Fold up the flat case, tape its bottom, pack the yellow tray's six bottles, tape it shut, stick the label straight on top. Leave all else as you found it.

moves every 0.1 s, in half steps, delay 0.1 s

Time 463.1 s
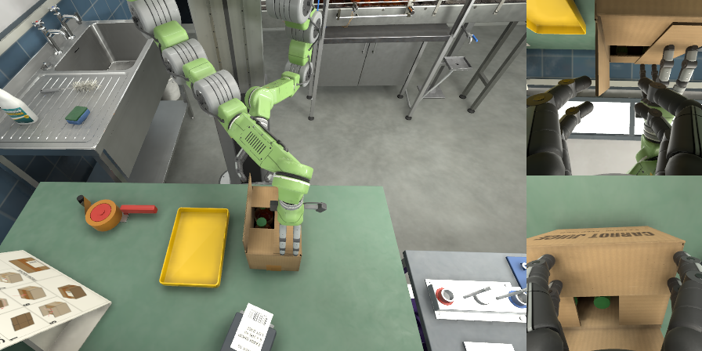C555 R511684333500600500495500400126t519421644i518579644m482579644r482421644e464611393 L486666365495540409600500494056t518536646i518464647m482465647r482535647e525660487

Rm500492503
hold
Rt501507503r500507503
Ri500497502
Rt501508504 L504500498
L510500497
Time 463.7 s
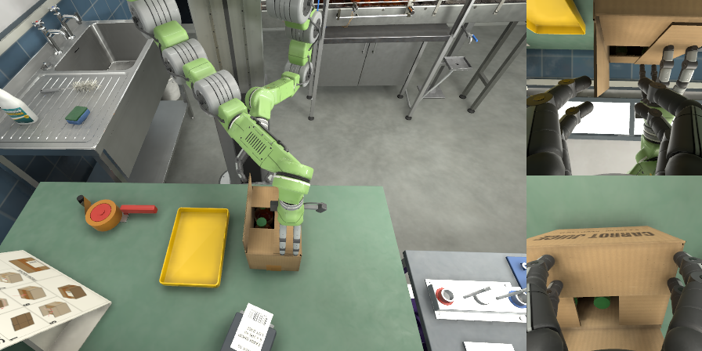C555 R511684333500600500495500400126t518421644i518578644m482578644r482422644e464611393 L487666364495540409600500494056t518536646i518464647m482465647r482535647e525660487

L517500496
L521500496
Ri500497502 L526502499
Rm500492503r500506503 L530506498
Rt501508503 L532510498500498500500i500505499
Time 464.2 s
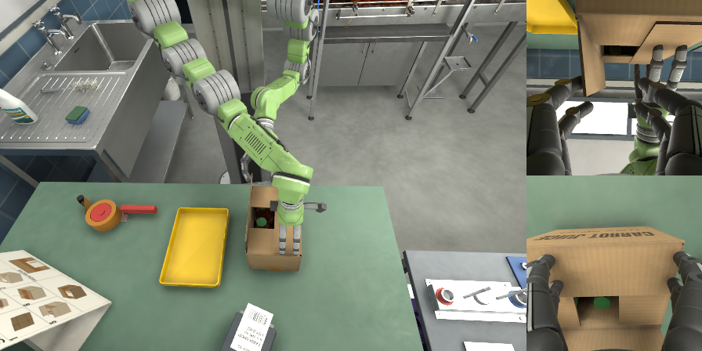C555 R511684333501600500495500400126t518422645i518578644m482578644r482422644e464611393 L492666364494540409600500494062t518536646i518458647m482465647r482535647e524660490

L534516498i500508499
Rr500506503 L535524496i500511499
Rt500508503 L535530496i500514499
Rm500493503 L529536497i500516499
L522540499i500516499
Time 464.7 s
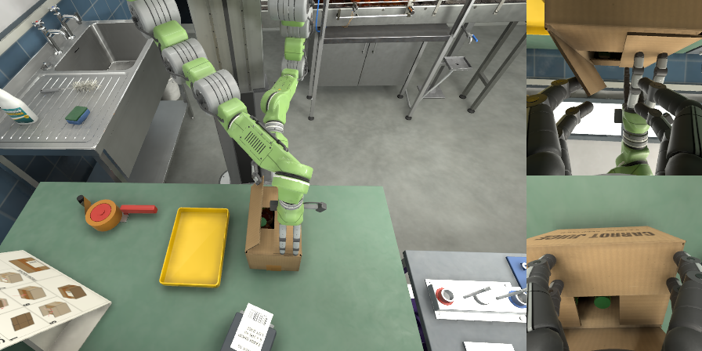C555 R511684333501600500495500400126t519423645i518579644m482577644r482423645e464611393 L500671363494540408600501494060t518536646i518460646m482465647r482535647e521659494

Rr500505502 L516540498i500514499
L510540499
Ri500496502 L506538499
Rt500507502m500494503r500504502 L502534498i500508500
L500524500i500506500
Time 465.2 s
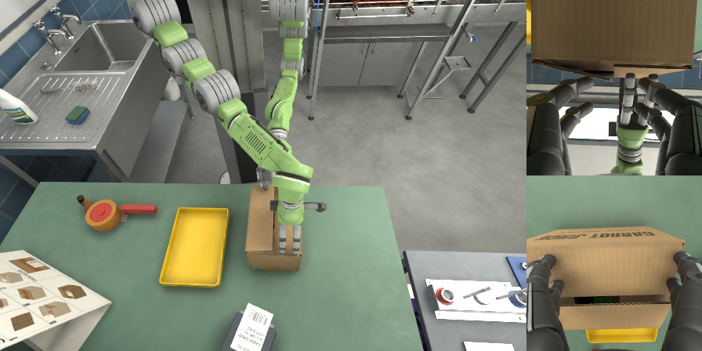C555 R511684333500600500495500400126t518423645i518579645m482577645r482423645e464611393 L501679363495540408600501495051t518536646i518469646m482465647r482535647e520660495

L498518500i500504500
Rt500506502i500495501r500504501 Li500502500
Rm500494502 Li500501500
Li500499501
Li500498501
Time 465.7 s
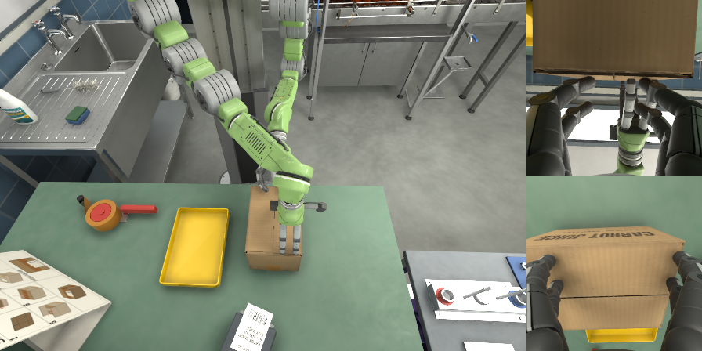C555 R511684333500600500495500400126t518422644i518577644m482577645r482422644e464611393 L501680363495540408600501495051t518536646i518470646m482465647r482535647e521660495

R498522504t501506503m500495502 Li500497501
R498512504 Li500496501
R496496502t501504502i500499501m500497501r500501501 L502510500i500495501
R488464497492500501500t500503501m500498501r500501500e486524516 L502510500504500498500i500494501
R475430491484500500500t500504502m500496502r500502501e474528529 L500510500506500499500i500494501e498504496
R450420494480498498500t499507501i500495502m500494501r500506502e460530536 L498510502508500499500t501502501i500494500e497510492
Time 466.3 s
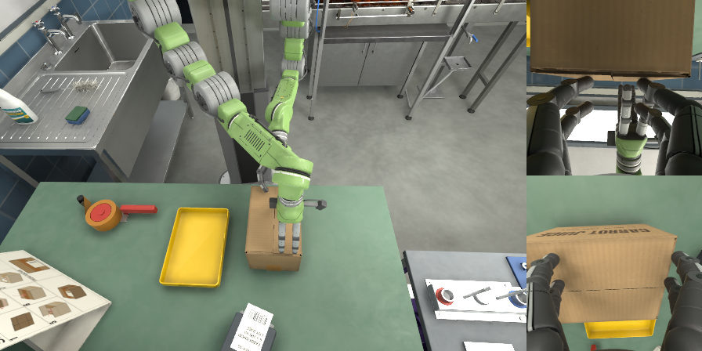C555 R509676331500600495495495400126t519427646i518577645m482575646r482425645e462614396 L502680363495541409600501494051t518534646i518467647m482465647r482535647e520660495

R426426497480494498500t500510501i500490502m500489501r500511502e447542536 L498510500510500497500
R412434498480492496500t500509499i500490501m500488500r500514501e439542539 L496510498519500496500t501503501i500494500e497502492
R402444497482492496500t500508499i500488500m500489500r500512500 L496512496529500497500i500494501e491510461
R392466495488492499500t500506500i500489500m500489500r500510500 L497512492536500498500t501504501i500493501
R384490490494494501500t500505500i500488500m500489500r500510500 L497514490540500499500
